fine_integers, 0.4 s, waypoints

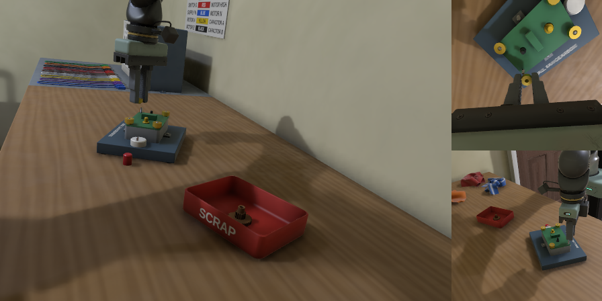R 603 402 91, 0 0 -100, -86 -51 0, 16. Camera 449 -385 256, 42 85 -32, 91 -40 14
60344,40152,9083,27273,-15508,-8,1564

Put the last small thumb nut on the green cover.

61155,40018,8883,31413,-1455,-2,0
